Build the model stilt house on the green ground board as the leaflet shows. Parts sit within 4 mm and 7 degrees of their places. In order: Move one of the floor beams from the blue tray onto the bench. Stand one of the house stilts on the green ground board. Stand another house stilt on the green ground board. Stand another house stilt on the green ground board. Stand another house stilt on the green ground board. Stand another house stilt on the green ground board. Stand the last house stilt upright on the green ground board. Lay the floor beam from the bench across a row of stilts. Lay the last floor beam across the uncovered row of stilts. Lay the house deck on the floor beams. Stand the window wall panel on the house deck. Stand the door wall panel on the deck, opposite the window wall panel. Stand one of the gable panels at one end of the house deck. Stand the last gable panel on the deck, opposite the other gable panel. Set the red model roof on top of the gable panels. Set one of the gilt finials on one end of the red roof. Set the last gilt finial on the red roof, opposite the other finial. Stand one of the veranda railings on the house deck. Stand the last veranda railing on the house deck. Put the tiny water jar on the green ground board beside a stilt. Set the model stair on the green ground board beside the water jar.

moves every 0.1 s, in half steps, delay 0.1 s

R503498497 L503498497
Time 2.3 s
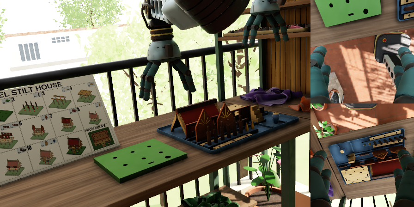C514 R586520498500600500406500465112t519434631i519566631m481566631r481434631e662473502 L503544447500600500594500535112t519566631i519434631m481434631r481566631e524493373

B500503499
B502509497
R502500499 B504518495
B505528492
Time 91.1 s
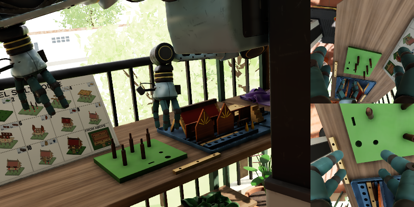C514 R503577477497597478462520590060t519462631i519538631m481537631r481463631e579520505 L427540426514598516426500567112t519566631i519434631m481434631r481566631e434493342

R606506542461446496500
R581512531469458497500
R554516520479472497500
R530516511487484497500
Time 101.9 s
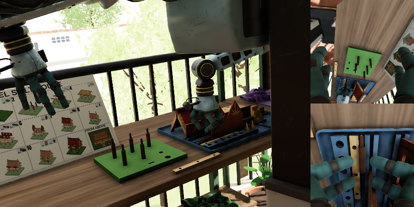C514 R534594496500600500446500584021t519481610i519518609m481519609r481482609e606512505 L427540426514598516426500567112t519566631i519434631m481434631r481566631e434493342

R502538499
R502540499
R502530499
hold
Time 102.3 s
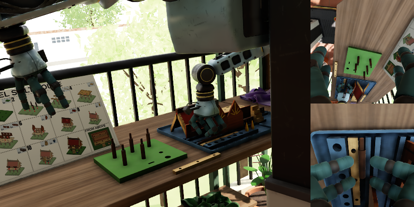C514 R534598496500600500446500584021t519481610i519518609m481519609r481482609e605514504 L427540426514598516426500567112t519566631i519434631m481434631r481566631e434493342

hold
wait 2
R503500500
R503504500
R503508500
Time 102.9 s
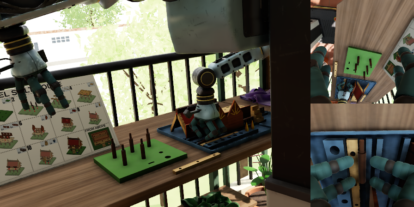C514 R534601496500600500446500584021t519481610i519518609m481519609r481482609e604515504 L427540426514598516426500567112t519566631i519434631m481434631r481566631e434493342

R502508499
R502508499
R502506499
R502506499
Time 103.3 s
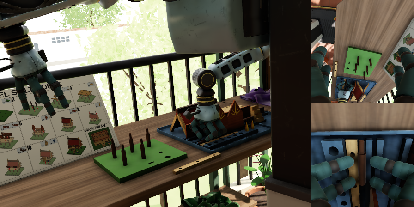C514 R534602496500600500446500584021t519481610i519518609m481519609r481482609e604515504 L427540426514598516426500567112t519566631i519434631m481434631r481566631e434493342

R502506499
R502506499
hold
R500504500
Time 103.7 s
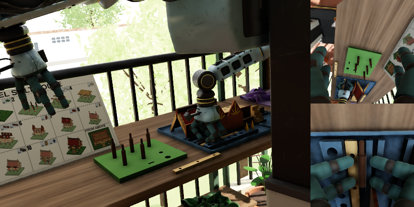C514 R534603496500600500446500584021t519481609i519518609m481519609r481482609e604516503 L427540426514598516426500567112t519566631i519434631m481434631r481566631e434493342

hold
R502500499
hold
hold
Rr500499500
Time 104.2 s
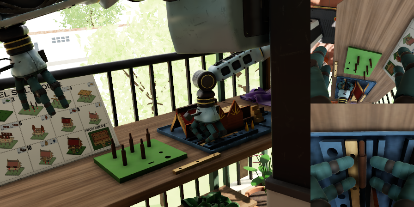C514 R534603496500600500446500584021t519481609i519518609m481519609r481482609e604516503 L427540426514598516426500567112t519566631i519434631m481434631r481566631e434493343

hold
Rt500501500
R500500500t500505500i500495500m500496500r500505500
Rm500495500
Rt500505500i500495500
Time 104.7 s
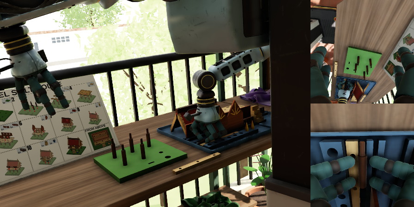C514 R534603496500600500446500584016t519484609i519516609m481517609r481483609e604516503 L427540426514598516426500567112t519566631i519434631m481434631r481566631e434493342

R500500500500498500500t500498500i500495500m500495500r500505500
Ri500495500m500495500r500505500
R502500499i500495500m500495500r500505500
R503500500500500500500i500495500m500495500r500499500
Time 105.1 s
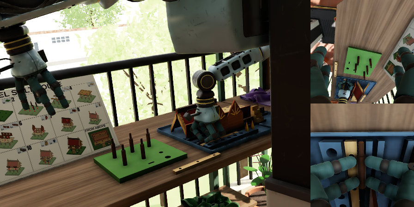C514 R534603496500600500446500584011t519484609i519511609m481512609r481488609e604516503 L427540426514598516426500567112t519566631i519434631m481434631r481566631e434493342

Rt500501500i500500499m500500499r500501500
Rt500503499i500498498m500498498r500503498
Rt500503498m500498497r500505497
R502500499t500503498i500497498m500497498r500505497
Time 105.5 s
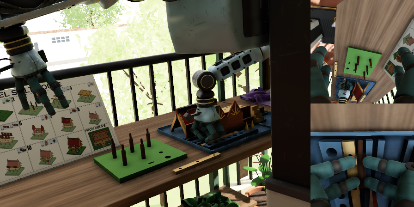C514 R534603496500600500446500584007t519485609i519508608m481510608r481489609e604516503 L427540426514598516426500567112t519566631i519434631m481434631r481566631e434493342

Rt500502499m500497499
hold
Rt500501500i500499500
Rt500501500i500499500m500499500r500502500
R502500499t500503502i500498502m500497502r500503502
Rt500503502
